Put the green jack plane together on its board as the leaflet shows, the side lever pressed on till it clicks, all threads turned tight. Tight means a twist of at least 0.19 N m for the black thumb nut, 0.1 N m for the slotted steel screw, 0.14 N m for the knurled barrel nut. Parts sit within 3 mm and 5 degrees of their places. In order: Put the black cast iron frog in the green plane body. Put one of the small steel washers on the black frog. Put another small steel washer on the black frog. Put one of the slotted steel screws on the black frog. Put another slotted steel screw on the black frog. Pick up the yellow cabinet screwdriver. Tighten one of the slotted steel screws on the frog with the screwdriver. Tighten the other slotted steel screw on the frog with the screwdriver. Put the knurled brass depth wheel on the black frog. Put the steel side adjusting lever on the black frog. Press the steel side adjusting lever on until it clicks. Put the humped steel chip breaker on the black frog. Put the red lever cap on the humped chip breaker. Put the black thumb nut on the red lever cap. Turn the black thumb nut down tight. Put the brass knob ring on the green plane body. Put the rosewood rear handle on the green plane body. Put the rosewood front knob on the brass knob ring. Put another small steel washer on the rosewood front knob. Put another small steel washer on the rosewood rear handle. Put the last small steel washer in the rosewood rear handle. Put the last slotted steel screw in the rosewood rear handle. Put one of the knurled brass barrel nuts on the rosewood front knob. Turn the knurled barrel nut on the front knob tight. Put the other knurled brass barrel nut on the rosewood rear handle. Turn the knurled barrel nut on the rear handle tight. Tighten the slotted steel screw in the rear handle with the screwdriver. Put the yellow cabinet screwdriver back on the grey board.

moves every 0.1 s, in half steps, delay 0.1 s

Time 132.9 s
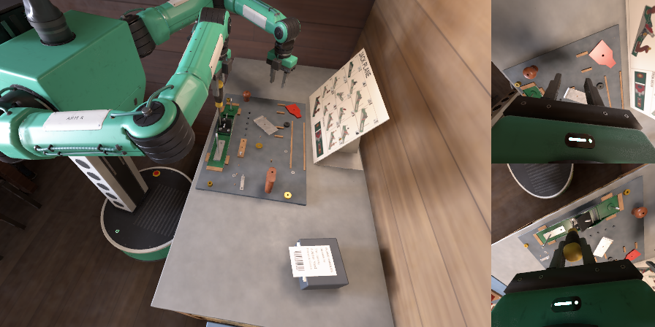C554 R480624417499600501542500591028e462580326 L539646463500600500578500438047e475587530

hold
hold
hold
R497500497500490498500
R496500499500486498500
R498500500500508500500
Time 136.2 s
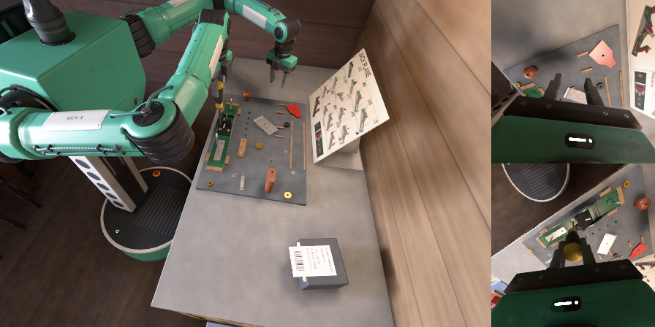C554 R481624417500600501549499587028e462580326 L539646463500600500578500438047e475587530

R497502497500486500500
R497502497500506500500
R497502497500526500500
R497502497500504500500
R497502497500478500500
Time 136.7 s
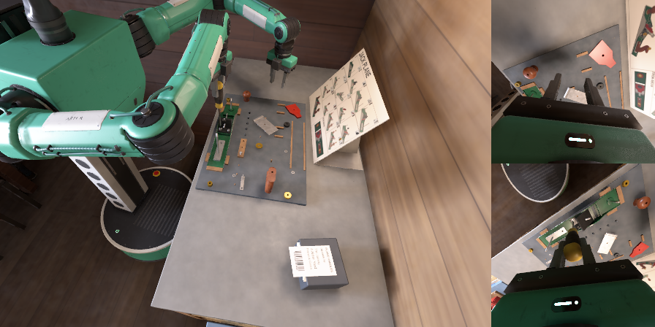C554 R480624417500600501552499585028e462580325 L539646463500600500578500438047e475587530

R498502498500496500500
R498502500498522500500
R498502500498514500500
R498502500500494500500
R498502500500490500500
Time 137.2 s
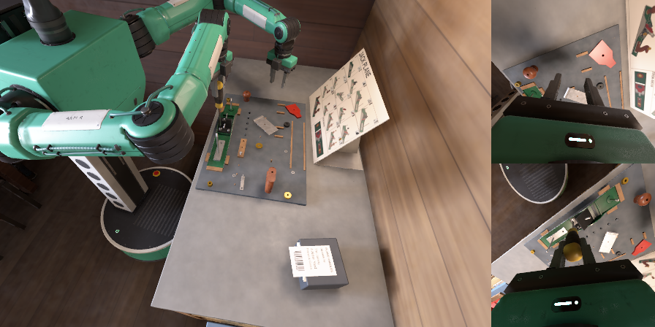C554 R480624417500600501552499585028e462580326 L539646463500600500578500438047e475587530

hold
hold
R498494500
R498488500
R496488499
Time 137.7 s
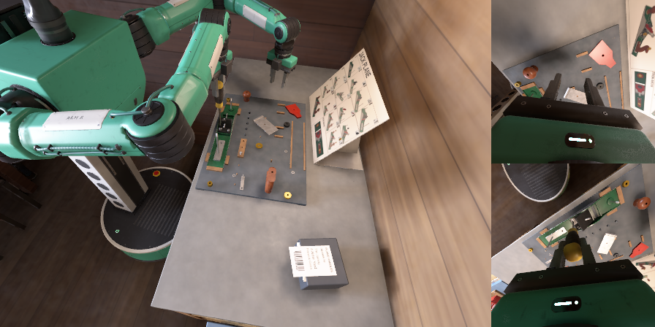C554 R481623417500600501549499587028e462579326 L540646463500600500578500438047e475587530

hold
hold
hold
R498498498
hold
hold
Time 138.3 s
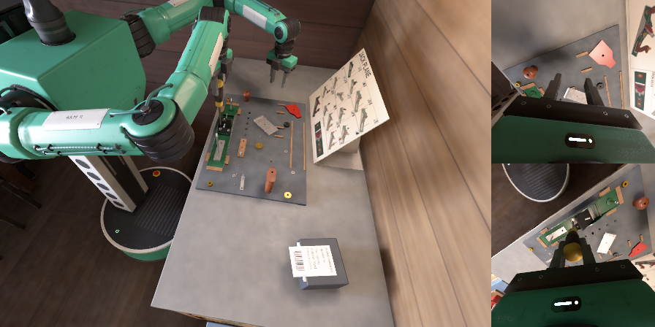C554 R481623417500600501549499587028e462579326 L539646463500600500578500438047e475587530

hold
R496502499500502500500
R496506499500506500500
R496508499
R496504499
R497500497
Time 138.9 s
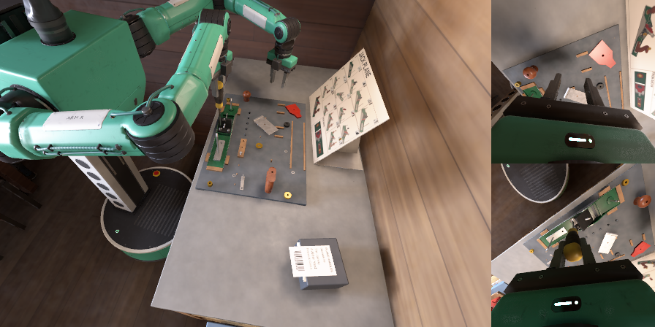C554 R480624417500600501551500586028e462580326 L539646463500600500578500438047e475587530

hold
hold
hold
R498500500
hold
hold
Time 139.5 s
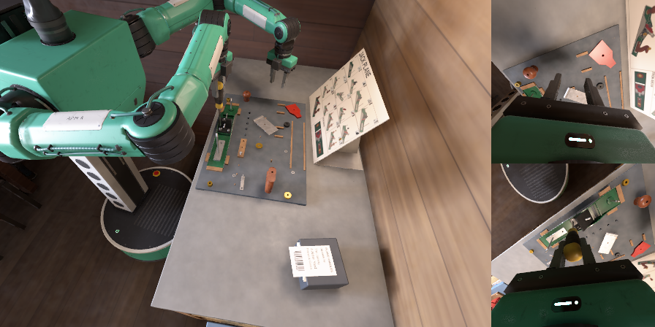C554 R481625417500600501551500586028e462580326 L539646463500600500578500438047e475587530

R497500497
hold
hold
hold
R498500500500504500500
R498500500500516500500
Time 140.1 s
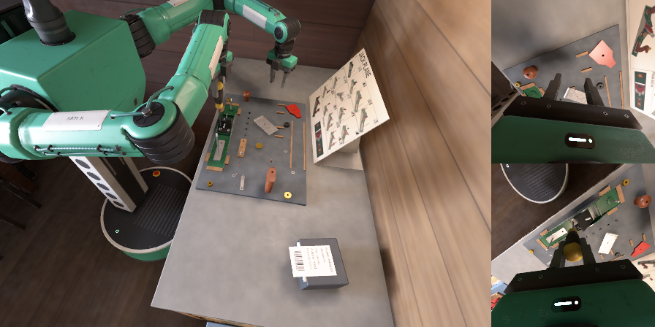C554 R480625417500600501552499585028e462580326 L539646463500600500578500438047e475587530

R497500497500550500500
R497500497500584500500
R497500497500604500500
R496500499498612500500
R496500499498612500500e493470505
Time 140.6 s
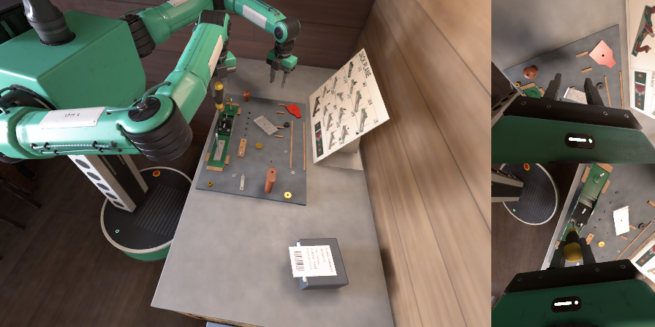C554 R480625417499600501597500524028e461576325 L539646463500600500578500438047e475587530

R496500499498612498500
R494502499498612498500
R496502499498612498500
R498502500500612500500
R498502500500612500500
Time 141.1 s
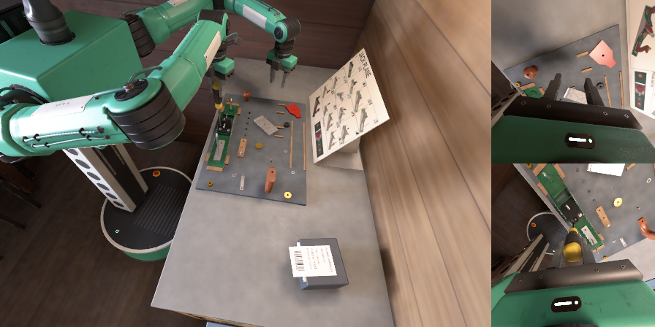C554 R480625417500600501568501427028e459568326 L539646463500600500578500438047e475587530

R496502499498612498500
R496502499498612498500e485462511
R498502498498614500500
R498502498498604500500
R498496498498558500500
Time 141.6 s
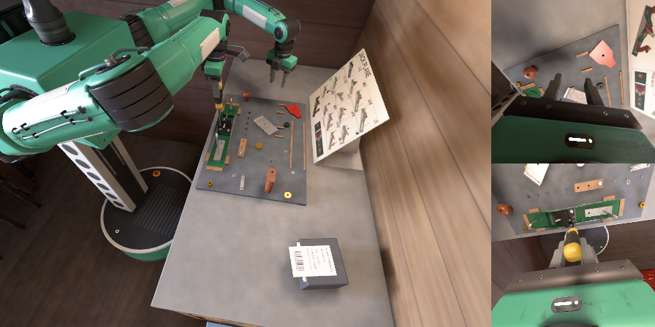C554 R480625417499600501479501402028e455560327 L539646463500600500578500438047e475587530

R498492498498504498500
R498490498498452498500
R497494497498414500500
R496496499500398500500
R496498499500398500500
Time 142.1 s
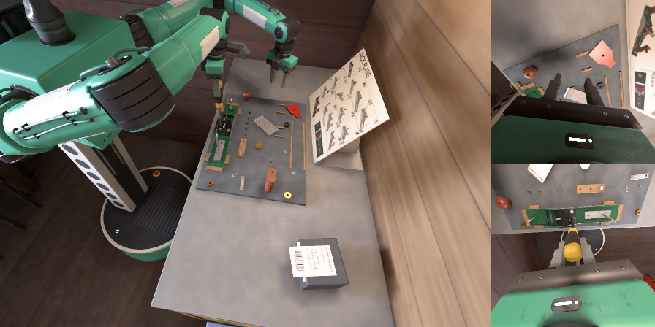C554 R480624417500600500508500400028e456560328 L539646463500600500578500438047e475587530

R497498497500396500500
R497498497500396500500
R498498498500396500500
R498496498500396500500
R498498500500396500500
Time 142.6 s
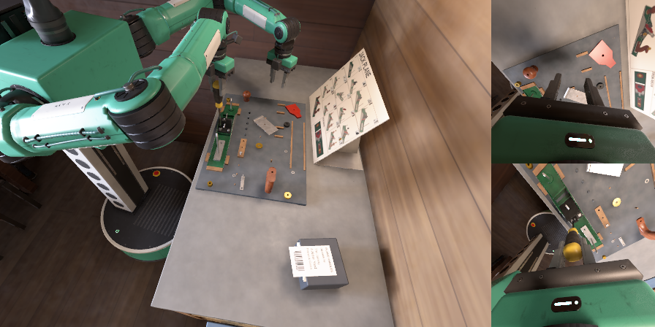C554 R480624417500600500588500452028e459569326 L539646463500600500578500438047e475587530

R498498500500398500500
R498498498500398500500
R498498498500398502500
R498498498500396500500
R498498500502396500500
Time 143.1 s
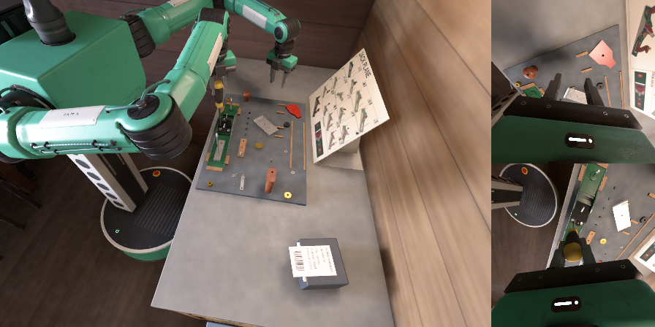C554 R480624417500600500589500546028e461576326 L539646463500600500578500438047e475587530

R498500500500396500500
R498502500500404500500
R496502501500442500500
R496502499500480500500
hold
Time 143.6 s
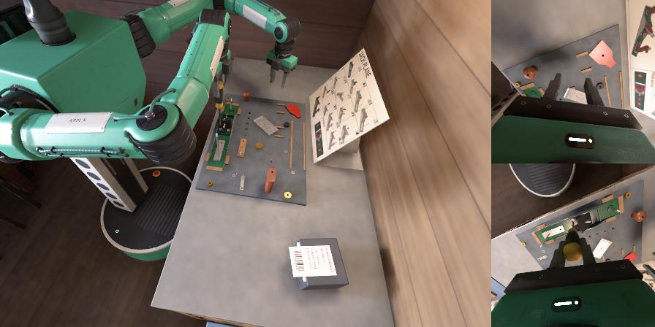C554 R481624417500600501532499595028e463582326 L539646463500600500578500438047e475587530

R498500498
hold
hold
R496500499500504500500
R496500499500514500500
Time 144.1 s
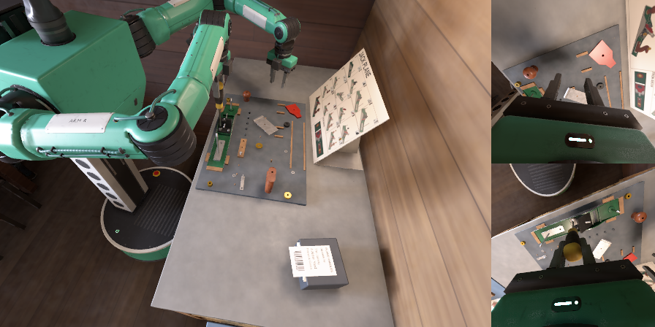C554 R481625417500600501533499594028e463582326 L539646463500600500578500438047e475587530

R497500497500546500500
R497500497500578500500
R497500497500596500500e496478501
R496500499500604500500
R496500499498604500500
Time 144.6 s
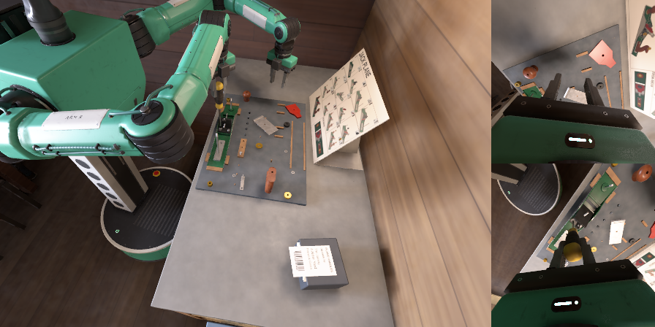C554 R480625417500600501587500549028e461578325 L539646463500600500578500438047e475587530

R494500499498604500500
R494500499500606500500
R496500499500606498500
R496502499500606500500
R496502499500606500500
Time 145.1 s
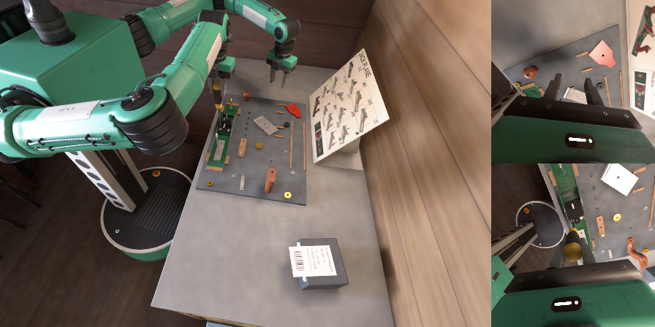C554 R480625417500600501588501453028e460571326 L539646463500600500578500438047e475587530

R496502499498606500500
R498502500498606500500e490468508
R498502500500604500500
R498502500498606498500
R498502500498606498500
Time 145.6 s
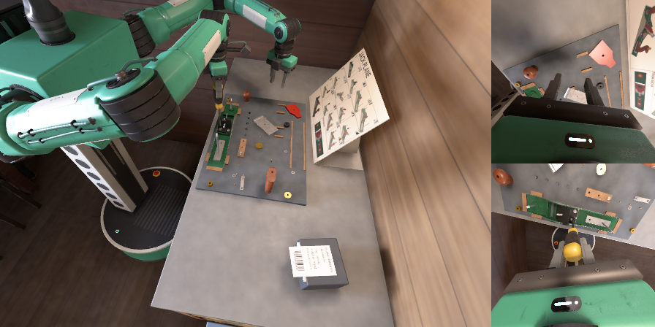C554 R480625417499600501507501400028e457563327 L539646463500600500578500438047e475587530

R498502500498596500500
R498496498498554500500
R498492498498504498500
R497490497498452498500
R495494497498414500500
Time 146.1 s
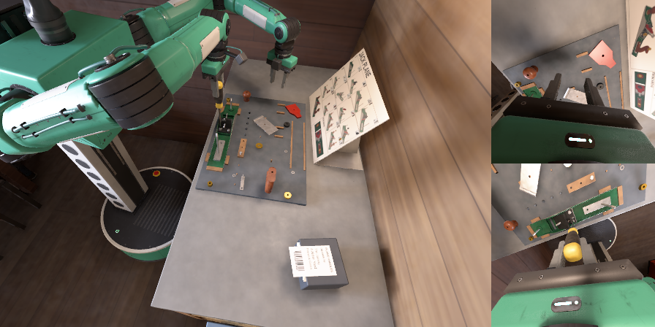C554 R480624417500600500471500404028e455559328 L540646463500600500578500438047e475587530

R497498497500398500500
R498498498500396500500
R498496498500398500500
R496496499500398500500
R496498499500396500500
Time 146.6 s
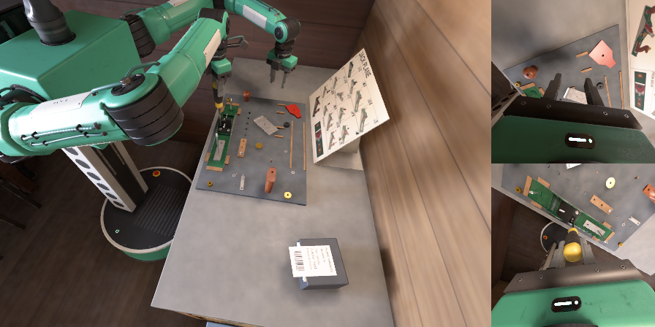C554 R480624417500600500562500422028e458567326 L539646463500600500578500438047e475587530

R498498498500398500500
R498498498502398500500
R498498498502396500500
R498498498500398500500
R500498500500396500500
